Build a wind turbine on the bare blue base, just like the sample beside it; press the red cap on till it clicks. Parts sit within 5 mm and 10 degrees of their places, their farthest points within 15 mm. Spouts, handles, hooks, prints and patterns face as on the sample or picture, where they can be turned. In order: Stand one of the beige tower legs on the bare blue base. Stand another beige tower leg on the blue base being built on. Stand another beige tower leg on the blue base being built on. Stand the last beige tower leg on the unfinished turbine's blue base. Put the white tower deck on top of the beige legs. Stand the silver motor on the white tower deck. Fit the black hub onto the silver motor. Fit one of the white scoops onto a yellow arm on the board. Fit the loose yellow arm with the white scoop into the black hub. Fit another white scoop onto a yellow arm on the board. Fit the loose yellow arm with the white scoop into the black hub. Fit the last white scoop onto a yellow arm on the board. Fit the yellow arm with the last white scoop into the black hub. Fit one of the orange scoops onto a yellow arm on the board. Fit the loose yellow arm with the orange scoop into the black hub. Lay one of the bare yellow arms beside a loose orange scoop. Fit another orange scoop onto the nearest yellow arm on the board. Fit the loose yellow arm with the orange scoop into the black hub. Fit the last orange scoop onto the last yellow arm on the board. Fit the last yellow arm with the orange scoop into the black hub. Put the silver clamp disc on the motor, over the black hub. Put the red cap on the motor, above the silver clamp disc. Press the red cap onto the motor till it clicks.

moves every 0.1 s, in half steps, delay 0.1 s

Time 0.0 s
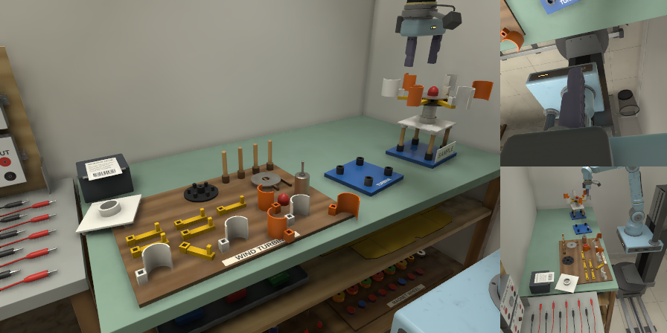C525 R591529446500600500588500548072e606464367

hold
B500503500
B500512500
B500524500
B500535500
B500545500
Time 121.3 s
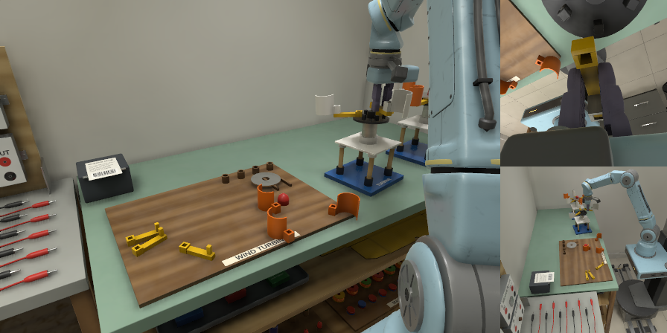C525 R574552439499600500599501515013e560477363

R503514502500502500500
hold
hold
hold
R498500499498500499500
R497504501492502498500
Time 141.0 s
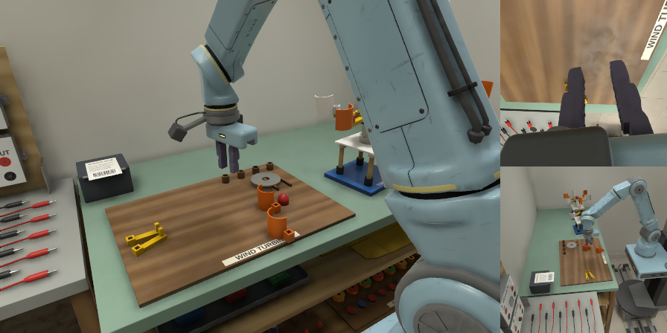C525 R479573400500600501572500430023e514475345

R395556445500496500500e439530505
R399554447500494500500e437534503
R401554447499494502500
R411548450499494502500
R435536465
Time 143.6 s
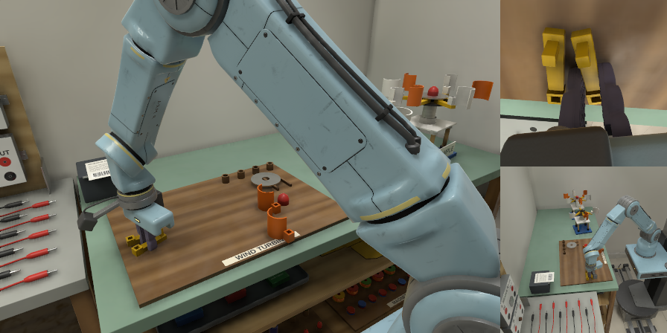C525 R446601383501600501576500435013e489491347

R507464500500496500500
R527454498500482500500
R552456499498464499500
R578464499498448499500
R593474498500438500500
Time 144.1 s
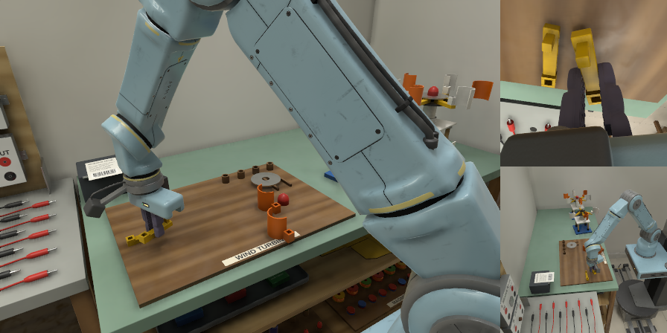C525 R452592383501600501585500447013e497484345

R601478496500434500500
R601480496498434499500
R602484499498432499500
R595494498500436500500
R578528499500448500500
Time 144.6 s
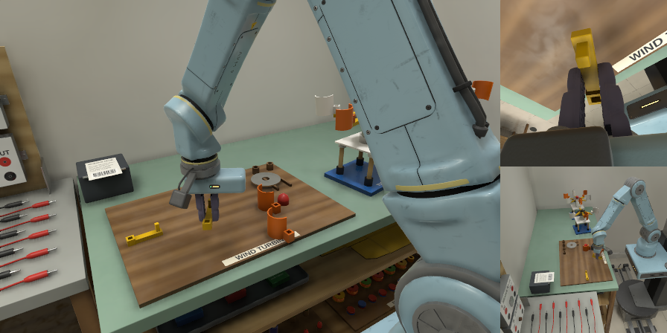C525 R482586382500600500599500512013e522472346

R558558498500460500500
R531564500500478500500
R512546500
R503526499501498498500
hold
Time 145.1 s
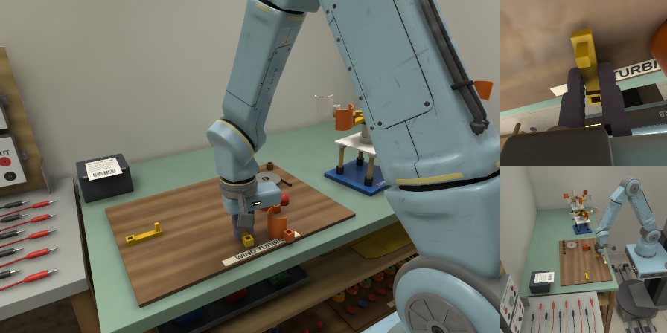C525 R492599382500600500593500536013e520477354

hold
hold
hold
R497504501499502502500
R497508501
R499508502
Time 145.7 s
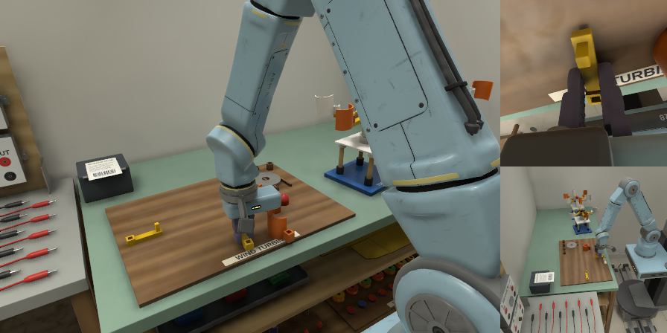C525 R492599382500600500593500536013e520477354

R500508500
R500510500
R500510500
R500500500
hold
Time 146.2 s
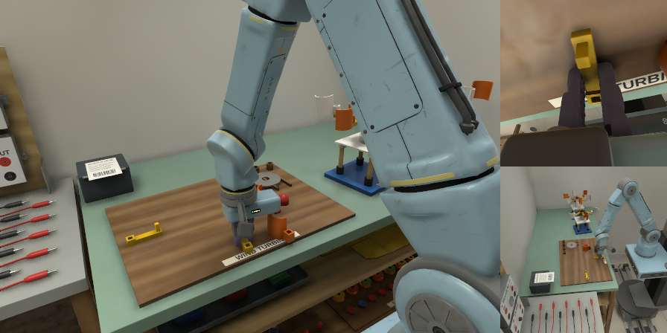C525 R492601382500600500593500536013e519478356

hold
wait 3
R500500500500500500510
hold
hold
hold
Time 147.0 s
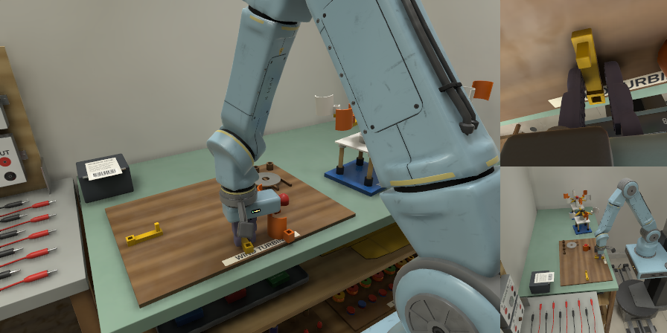C525 R492601382500600500593500536023e519478356

R500498500
R498486499
R498470499
R503444499500498500500
R516422501500494500500
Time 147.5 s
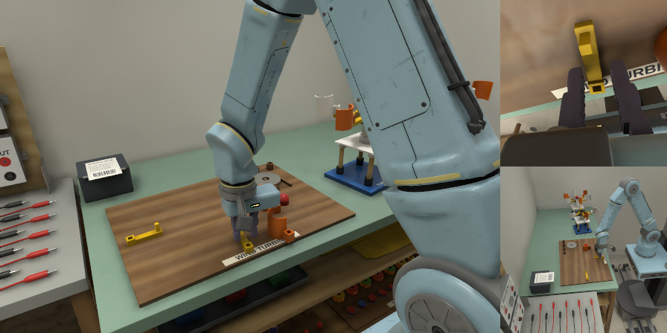C525 R492594382500600500593500536023e523474351

R548430499500486500500
R580454500500476500503
R589476501500472500503
R580492500500476500500
R554510500500484500500
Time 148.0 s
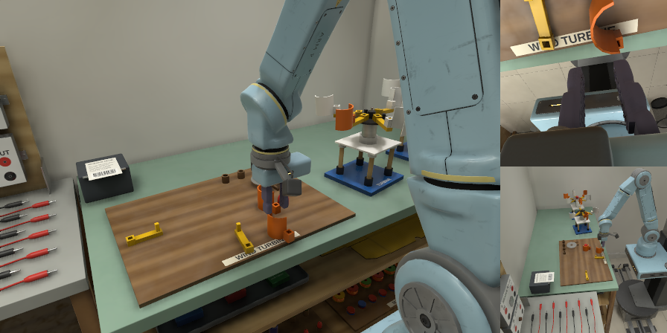C525 R511583382499600500584501554026e539467341

R528524501500492500500
R509520501500496500500
hold
hold
R500508500
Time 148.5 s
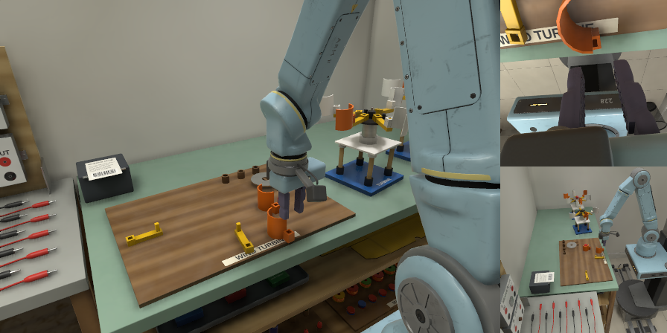C525 R514586382499600500582501557026e539468344

R500520500501500498500
R500532500
R502542501501502498500
R503546502
R502544501
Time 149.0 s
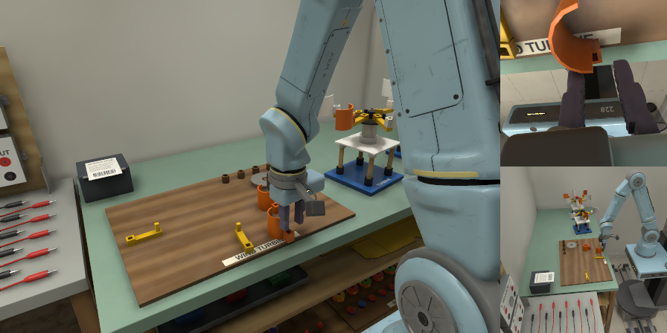C525 R515594382500600501582499557026e536470349

R503536499
R502524501
R500510500
hold
R500500500
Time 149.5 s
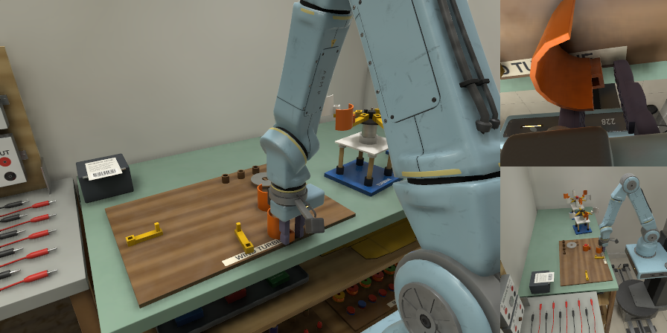C525 R515601382500600501582499557026e532474356

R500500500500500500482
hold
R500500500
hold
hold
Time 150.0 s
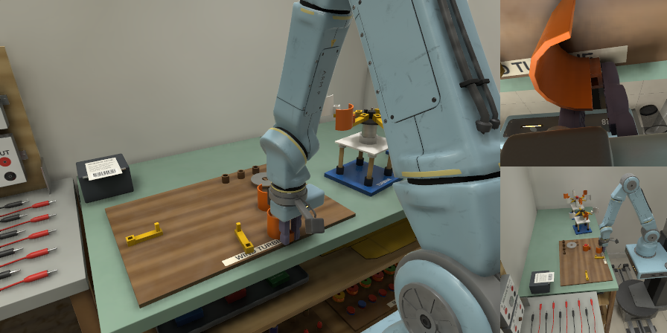C525 R515601382500600501582499557016e532474356

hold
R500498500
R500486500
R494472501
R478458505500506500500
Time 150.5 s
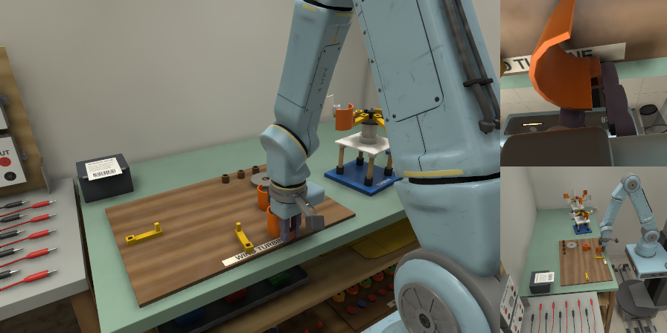C525 R515599382500600501582499557015e533474355

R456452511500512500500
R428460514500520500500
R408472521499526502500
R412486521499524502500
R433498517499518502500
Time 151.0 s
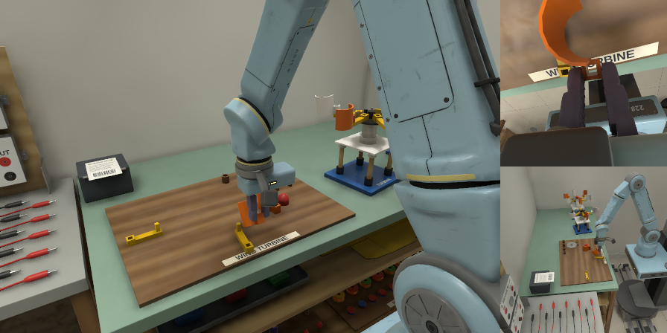C525 R495589386500600501591500540016e527472349

R460512511499512502500
R481522505
R496516500
hold
hold
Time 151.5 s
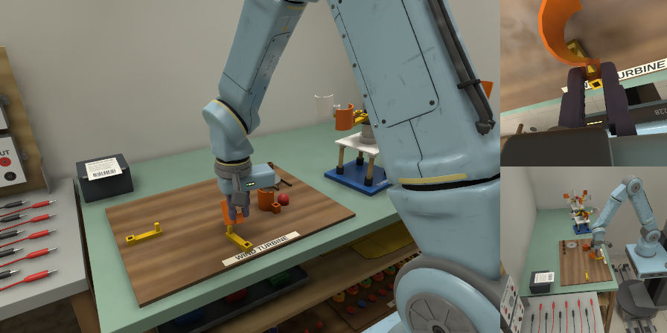C525 R490590388499600501594501535015e523474351

R506502506
R511486521498500499500
R517486534
R517496541499500497500
R515506537
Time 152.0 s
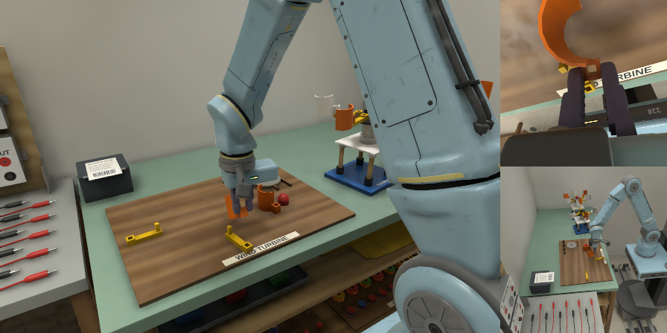C525 R493589394501600499594500535015e525475354

R510512525
R507510511
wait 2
R500500500
R499502502
R499506502501500503500
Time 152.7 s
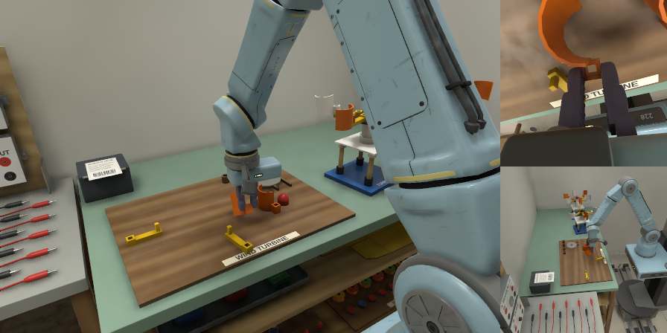C525 R494591398501600499594499535015e524477357

R500508500
R502510497
R502512492
R504516490
R502516492
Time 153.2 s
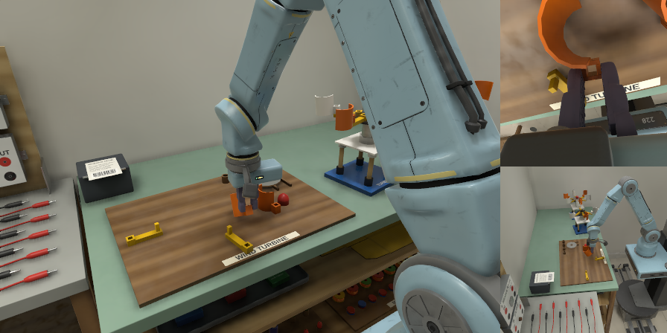C525 R494592397499600501594500535016e525477357

R504514493
R504516493
R502516492
R501516494
R503516495
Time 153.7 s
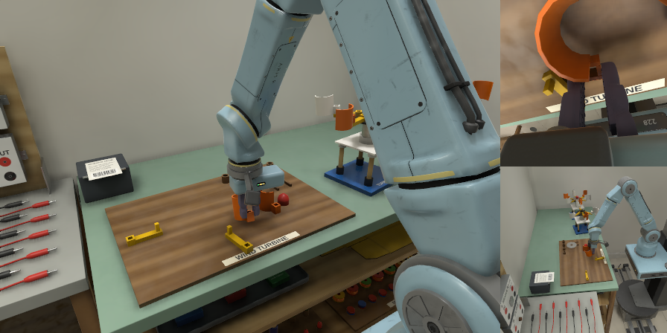C525 R495595396499600501594500535016e524477358

R502516497
R502516497
R502514497
R502514497
R501514498
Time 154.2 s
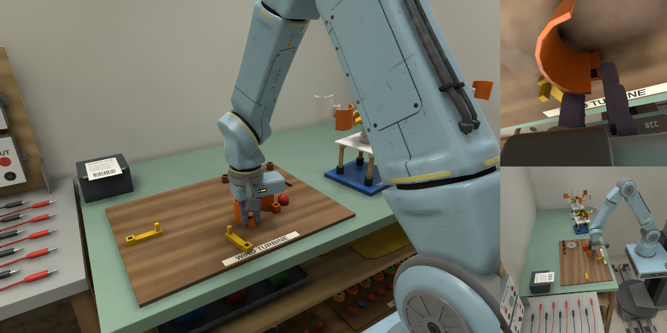C525 R495598394499600501594500535016e523478359

R501514498
hold
R499500502500500500500
R500500500
hold
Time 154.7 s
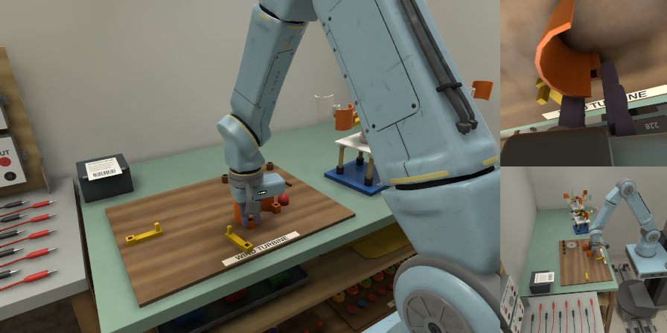C525 R495598395500600501594500535015e522479359

hold
hold
hold
R500500500498500499510
hold
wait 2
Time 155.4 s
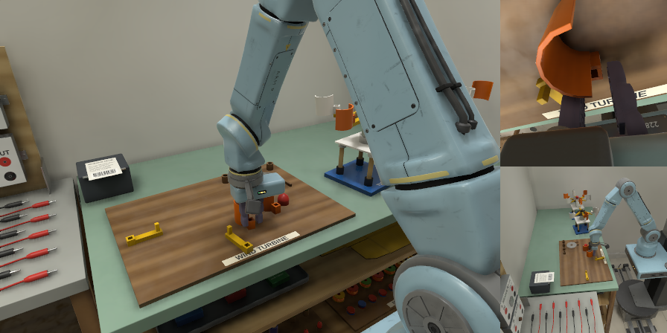C525 R495599394500600500594500535025e522479359

hold
R498502499
R498506499
R498510499
R498512499499500502500
R500508500
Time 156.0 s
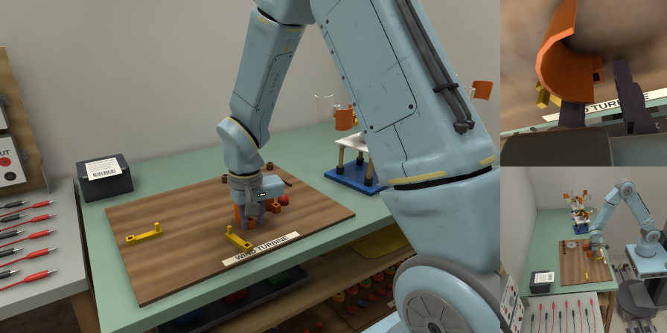C525 R495600394500600500594500535025e522480361

R502506501
hold
R502502501500500500483
hold
R500500500
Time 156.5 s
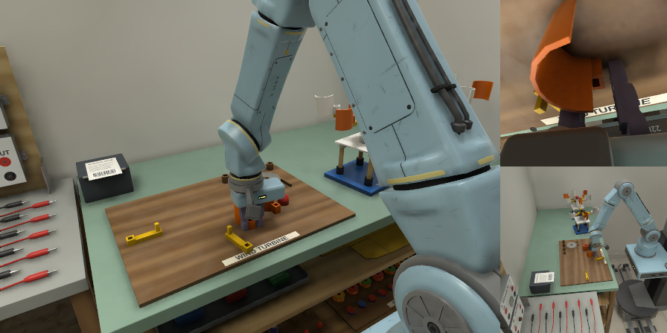C525 R495601394500600499594501535017e522480361

hold
hold
R500488500
R498472499
R490456489500490500500
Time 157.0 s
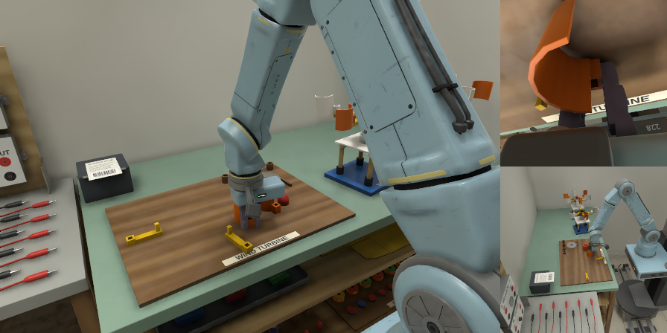C525 R495599394500600499594501535015e522480361

R475446475500474500500
R464452466500464500500
R459470463500460500500
R467494470500466500500
R482516484500480500500
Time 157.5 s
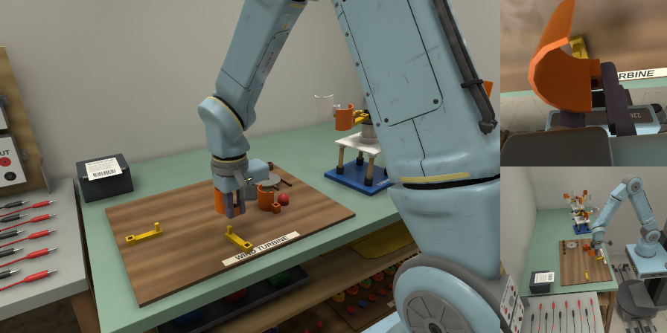C525 R487589387500600500580500560015e525474352

R494522494
hold
hold
hold
hold
R500502500
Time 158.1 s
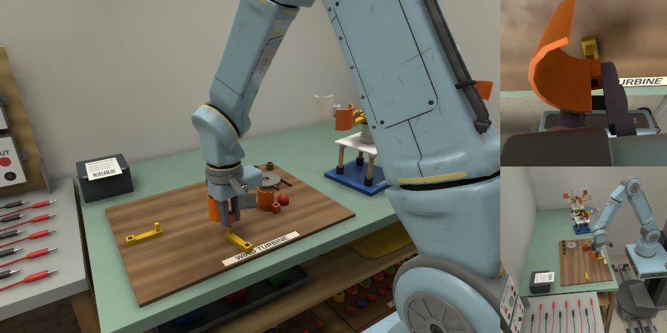C525 R486592385500600499577501564015e522475353

R497506501
R497510501
R500510500
R500508500
R500506500
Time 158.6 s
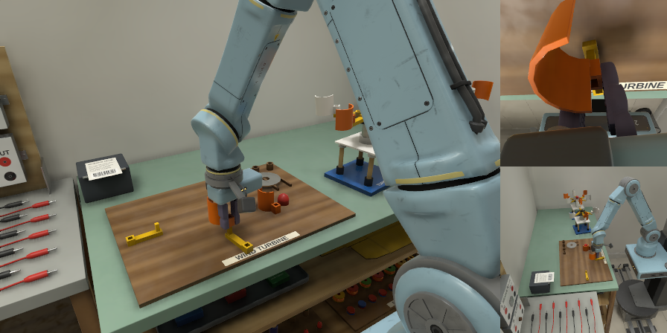C525 R486594385500600499577501564015e521476354

R500504500
R500504500
R500508500
R500510500
R500512500
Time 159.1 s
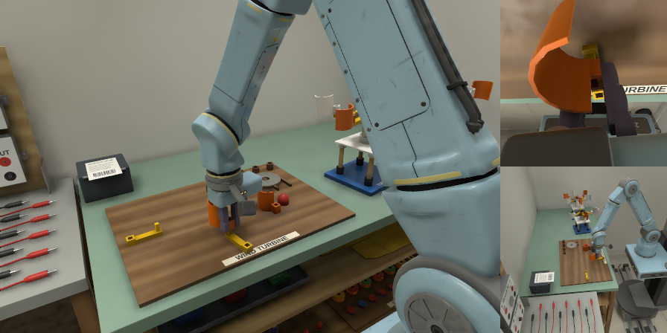C525 R486595385500600500577500564015e520477355

R500512500
R500514500
R501516498
R500516500
R500514500
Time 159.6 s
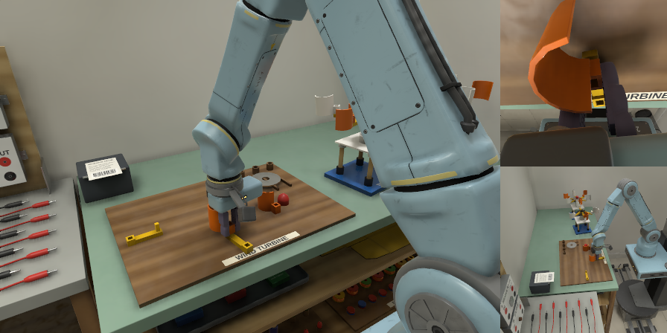C525 R486598385500600500577500564015e519479357

R500516500
R501516498
R501518498
R499500502500500500500
R500500500
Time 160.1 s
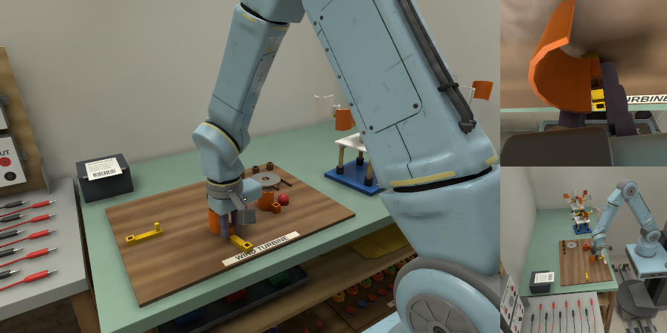C525 R486599385500600500577500564015e518479357

hold
hold
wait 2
R500502500499500502510
hold
hold
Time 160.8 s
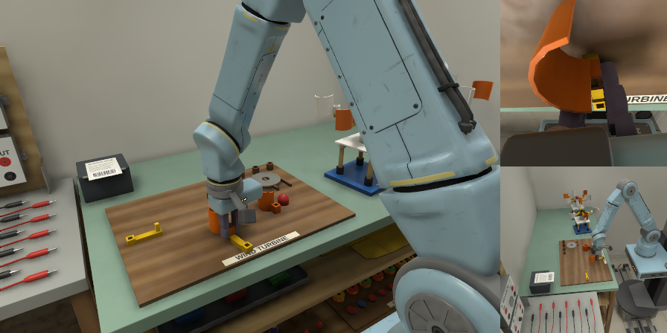C525 R486599385499600500577501564015e519479357

hold
hold
hold
R501500498
R503500495
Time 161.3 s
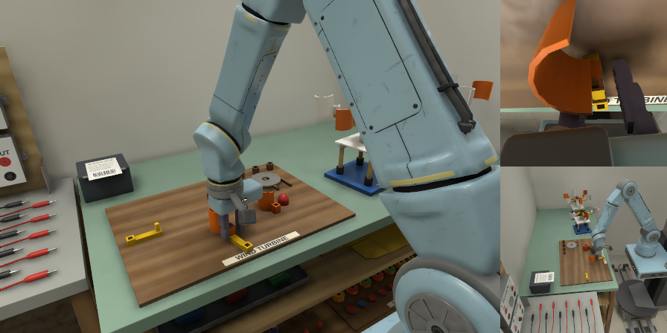C525 R486599385499600500577501564025e519479357

R506502490501498498500
R513508482
R518512478501500498497
R519510481
R513506487
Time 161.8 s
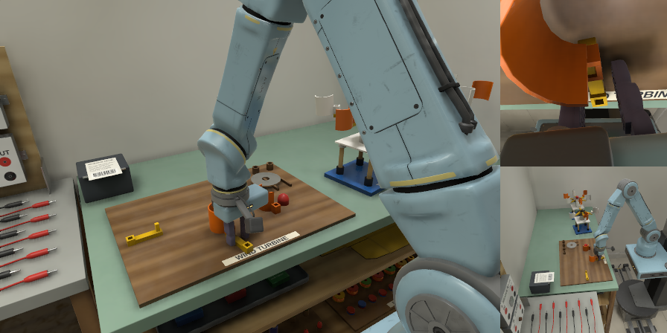C525 R489601381500600500576499564022e518478356

hold
R501500498500500500485
hold
hold
hold
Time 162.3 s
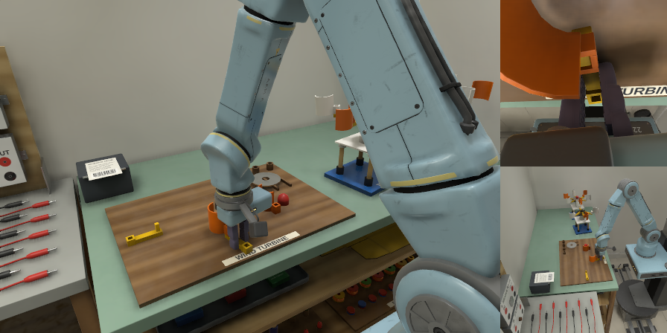C525 R490601380500600500576499564013e518478355

R502498501
R502482501
R502460501
R508428510500502500500
R520400521498504499500
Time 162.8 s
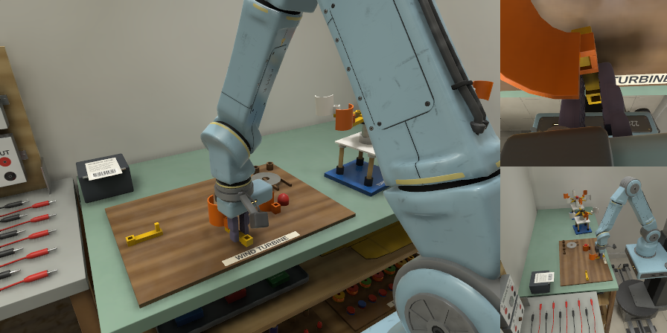C525 R491592381500600501577499564013e524473350

R538392537497508501500
R553400556499510502500
R567418571500512500500
R576430582500516500500
R581440582500518500500
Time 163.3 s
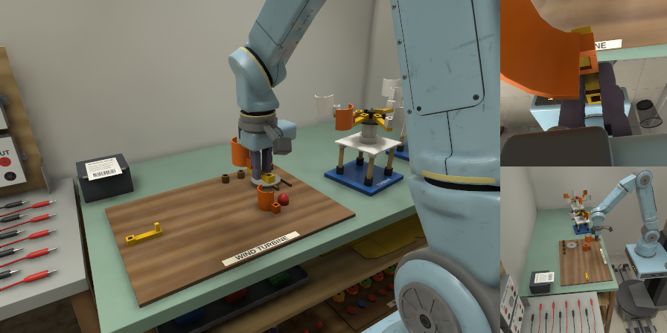C525 R506567397500600500583500556013e539467341

R583440586500516500500
R583440586500516500500
R581442585500516500500
R581442585500516500500
R580440584500516500500
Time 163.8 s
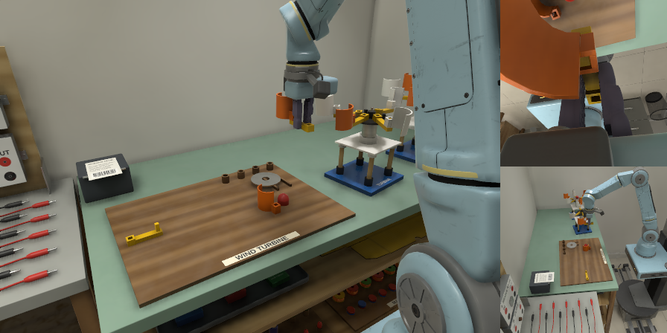C525 R529550421499600499591501542013e545468347

R580442584500516500500
R583442584501516498500
R581442585500518500500
R580444584500516500500
R580456584500516500500
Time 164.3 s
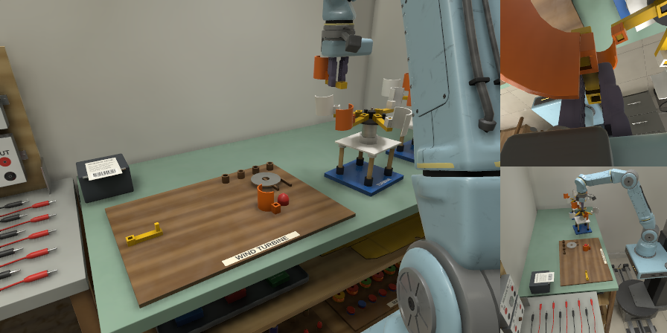C525 R551534444500600499596501527013e551476363

R576470579500516500500
R573500576500514500500
R570538573500514500500
R557576561500512500500
R537604539502508501500
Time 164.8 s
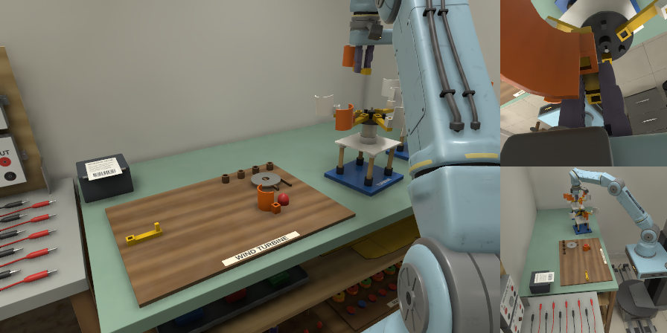C525 R570539464499600498599501514013e559495384

R516598519
R505572508501502498500
R499544502
hold
hold
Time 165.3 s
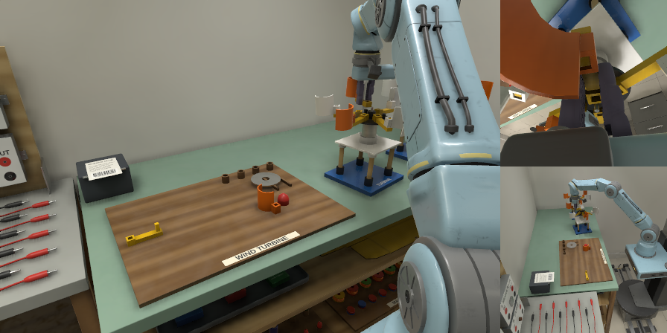C525 R572555466500600499599500512013e560498386

hold
hold
R498502499
R496504495503498499500
R494506494504498498500
R498504496
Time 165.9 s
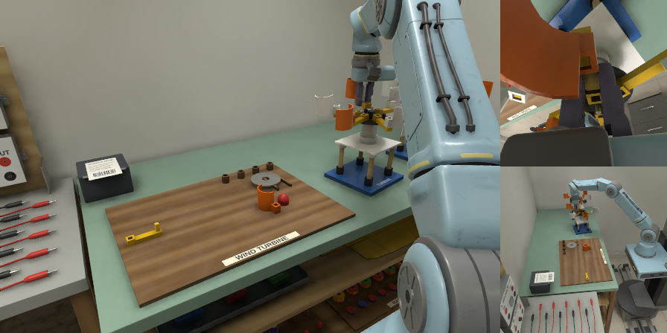C525 R571556466500600501599500513013e560497386

R499506502
R500506500
R500506500
R500506500
R500508500
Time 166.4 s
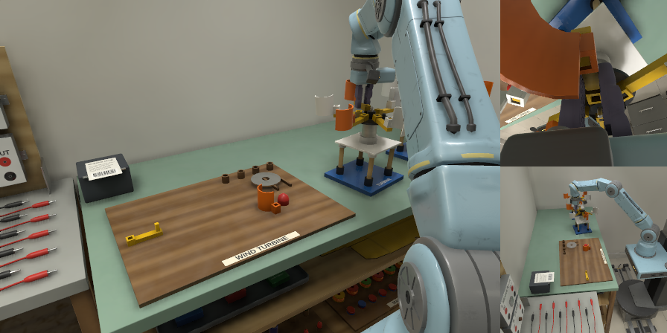C525 R571557466501600501599499513013e559496385

R500508500
R500508500
R500510500
R500508500
hold
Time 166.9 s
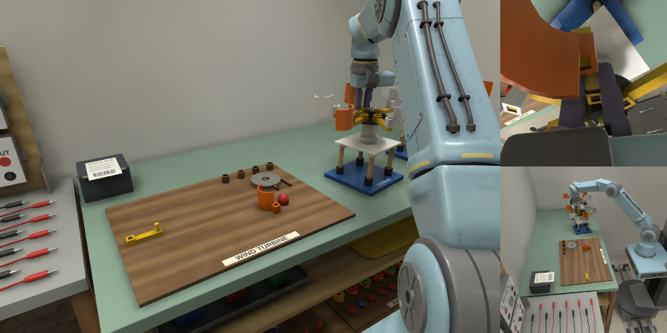C525 R571560466501600501599499513013e560496385

hold
R500500500500500500510
hold
hold
hold
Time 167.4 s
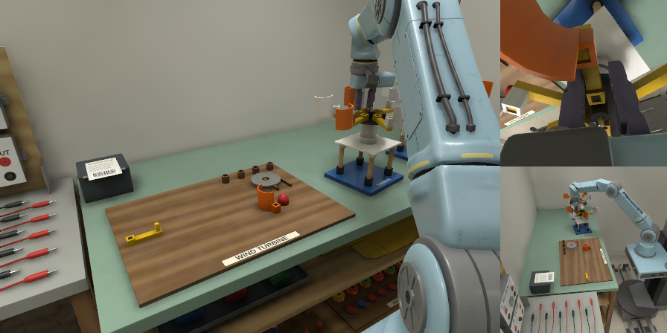C525 R571560466501600501599499513023e559496386

hold
R498488499
R497472498
R486460489500498500500
R474454477500494500500
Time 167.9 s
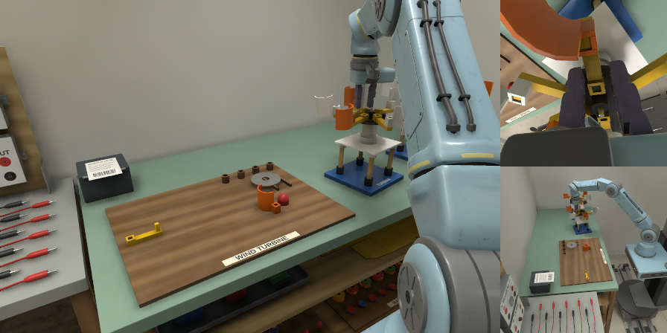C525 R570555465501600501599499513023e559495384

R448464454500488500500
R425484431500484500500
R409494416500480500500
R406496412499480502500
R407496415497480501500e476450429
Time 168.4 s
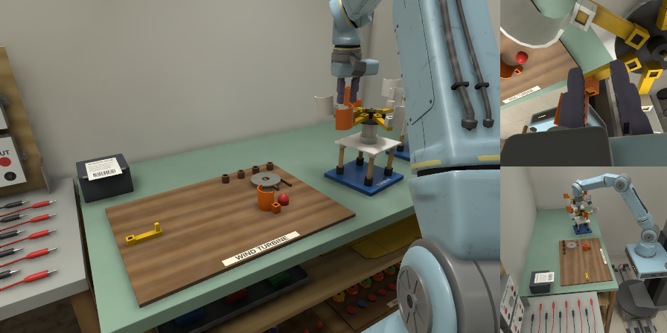C525 R553550448500600501596499527023e552482371

R405498414497480501500
R406502412500480500500
R406508412500480500500
R409524416499480502500
R413544421499482502503
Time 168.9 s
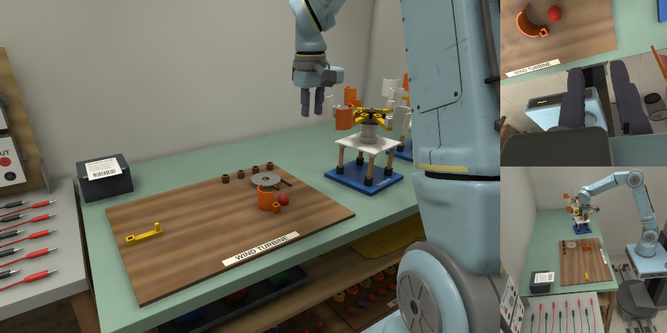C525 R525552422499600501589500546023e544469349

R424570432500484500503
R438592443500486500500
R458606462497490501500
R472612476499494502500
R486592489
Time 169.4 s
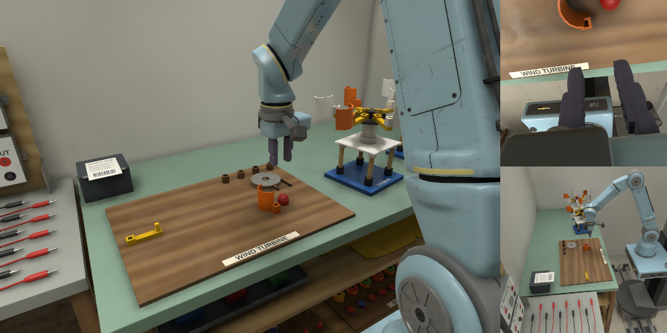C525 R510577409499600500583501556026e537472354

R494564494
R499532497
hold
hold
hold
